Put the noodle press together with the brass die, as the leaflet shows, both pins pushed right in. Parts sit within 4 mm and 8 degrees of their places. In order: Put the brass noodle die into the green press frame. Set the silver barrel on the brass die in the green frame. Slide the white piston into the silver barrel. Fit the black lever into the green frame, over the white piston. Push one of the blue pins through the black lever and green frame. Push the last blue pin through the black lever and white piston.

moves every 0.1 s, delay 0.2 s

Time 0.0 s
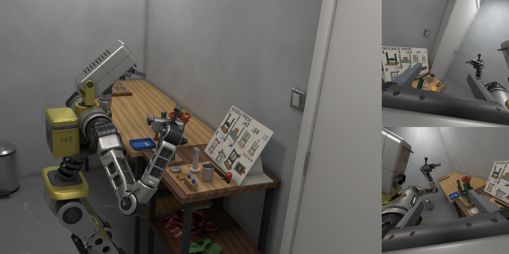C520 R481635647477507597597515521110e461694579 L442618753583507445447484417110e391686789

hold
B500500503
B500500511
B500500523
R500500501 B500500534
L499500501 B500500544
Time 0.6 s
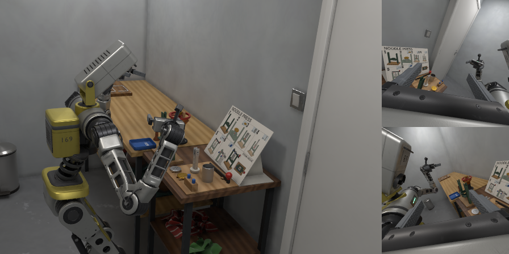C520 R482635651473507596595515526110e464694581 L438618755586507449450484415110e387686789

B500500554
B500500562
B500500569
R500500501 B500500574
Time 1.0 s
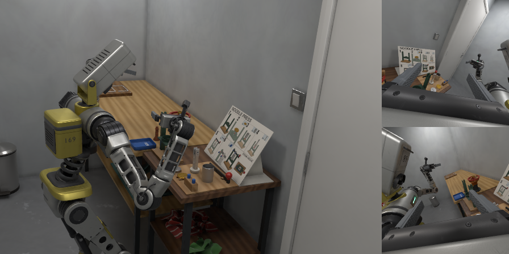C520 R484635667457507590590515541110e477694594 L423618762593507464465484408110e369686788

B500500578
L499500500 B500500580
B500500580
B500500578
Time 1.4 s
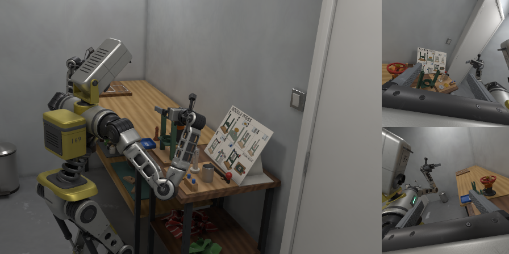C520 R483635686440507580580515559110e492694616 L404618767598507483485484403110e343686780

B500500575
B500500571
L501500500 B500500565
B500500556
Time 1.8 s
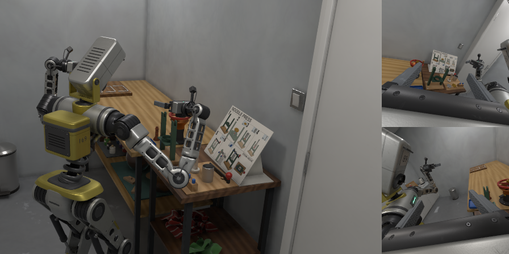C520 R476635709422507562562515577110e502694641 L380618768599507508509484402110e319686767

B500500547
R501500499 B500500538
B500500527
L501500500 B500500515
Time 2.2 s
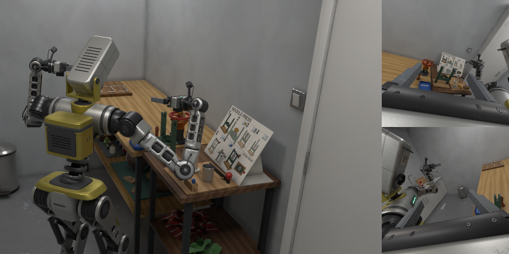C520 R470635720414507551552515584110e505694658 L367618766597507522522484404110e306686755

R501500499 B499500507
B495500508
B489500517
B482500528
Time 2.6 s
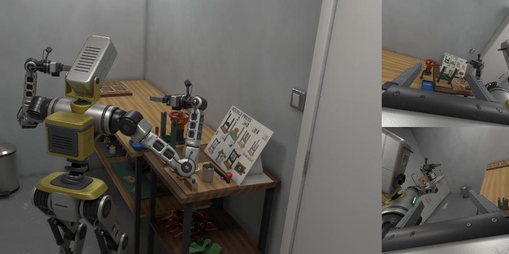C520 R469635721413507549549515586110e506694661 L364618764597507524525483405110e303686752

R499500500 B476499539
R499500500 B470498549
B464498557
L499500499 B460498564
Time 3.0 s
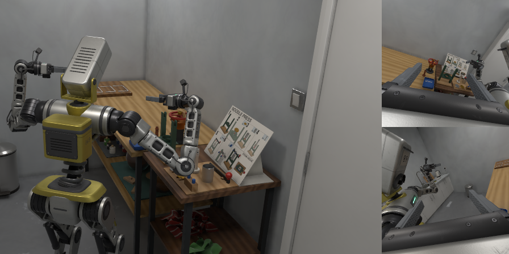C520 R461635720408507539540515590110e504694664 L353618752594507534535483408110e293686732

R499499499 B456498570
B453497575
R500500500 B451496578
B450496580
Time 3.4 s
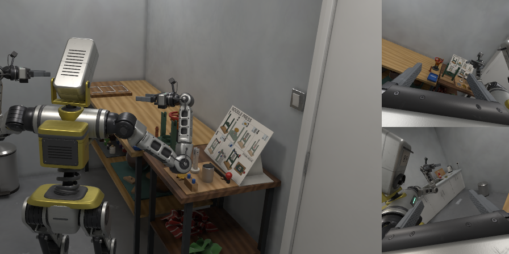C520 R446635716402507520521515597110e500694670 L333618725585507553553483417110e279686693

B450496581
B451496580
B452496578
B454497574
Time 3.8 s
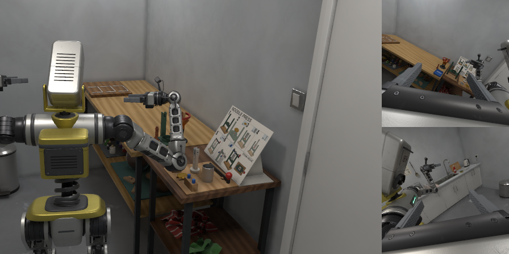C520 R430635707400507496497515599110e494694675 L319618688570507571571484432110e274686645

B457497569
B462498562
B467498554
B472499545
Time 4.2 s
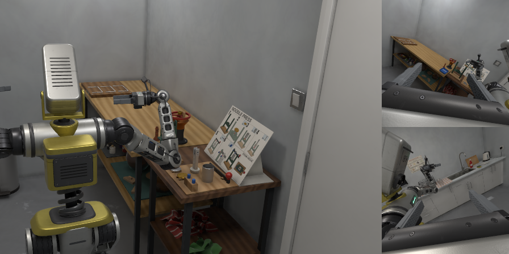C520 R419635696403507476477515596110e488694678 L314618655553507584584484448110e279686603

B477499536
R501500500 B484500526
L500500502 B490500516
hold
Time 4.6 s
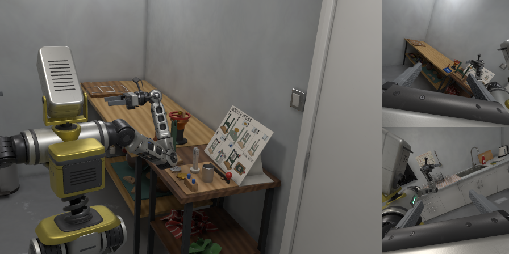C520 R414634689407507464466514593110e484694679 L314618636543507590589484458110e285686582

R500500501 B500500497
B501500490
B500500484
B500500479
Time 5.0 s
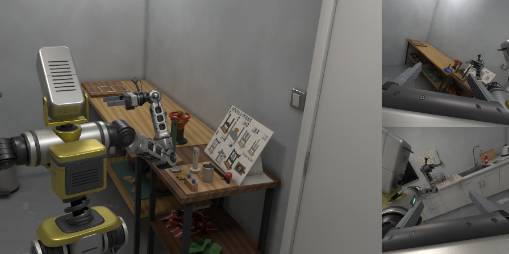C520 R415635689407507465466515593110e485694678 L315618637544507590589483458110e285686581

R501500500 L501500500 B500500474
B500500468
B499500462
B499500457
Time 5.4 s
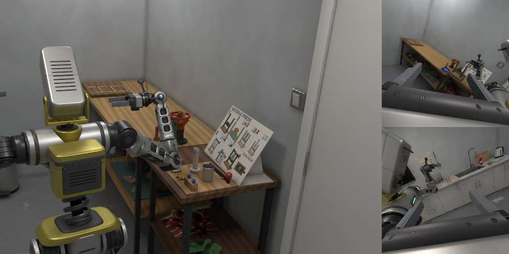C520 R422635688404507472473515595110e491694672 L318618644550507586586484451110e284686590

B500500453
L500500501 B500500448
R500500500 B500500443
R501500499 B500500438
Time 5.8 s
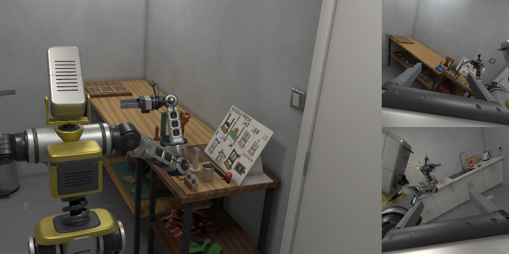C520 R435635684401507486487515598110e501694659 L326618655562507578578483440110e285686607

B500500434
B500500431
B500500428
B500500424
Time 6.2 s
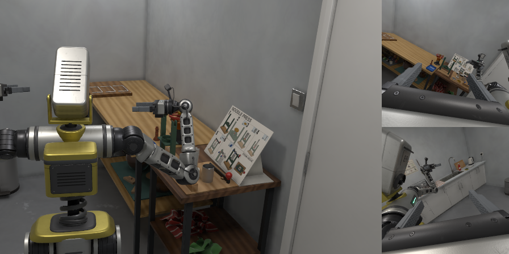C520 R452635676400507505506515599110e511694639 L339618669576507565565484426110e290686629

B500500421
L501500500 B500500419
B500500418
B500500416
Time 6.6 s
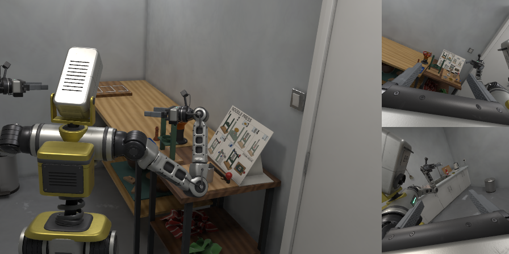C520 R469635662404507528529515595110e518694612 L358618681589507545546484413110e301686654

B500500414
B500500413
B500500413
B500500413
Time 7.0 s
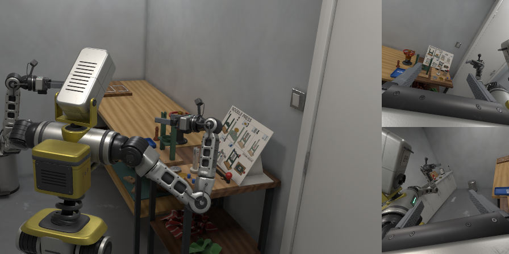C520 R486635641416507554555515582110e519694583 L385618690598507518519484403110e319686678

B500500413
B500500414
B500500415
B500500416
